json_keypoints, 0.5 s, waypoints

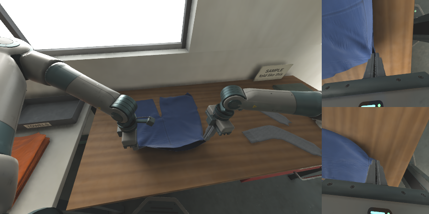R 448 -217 904, -4 8 -100, -98 -22 2, 2. L 385 130 905, -2 0 -100, -98 -18 2, 2. Base. Head 2 46. Camera 136 2 1441, 69 2 -72, 4 -100 0
{"right": {"points": [452.8, -226.6, 1023.0, 458.6, -214.3, 903.3, 437.3, -219.0, 903.8]}, "left": {"points": [387.7, 130.3, 1024.6, 374.2, 128.2, 904.9, 396.3, 132.4, 904.4]}, "base": [0.0, 0.0, 0.000], "head": [0.035, 0.803]}

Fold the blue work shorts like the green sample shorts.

{"right": {"points": [405.8, -235.5, 967.4, 394.7, -226.5, 847.8, 375.4, -230.9, 850.9]}, "left": {"points": [340.3, 122.7, 969.1, 312.0, 117.4, 852.2, 331.6, 121.1, 849.0]}, "head": [0.038, 0.804]}
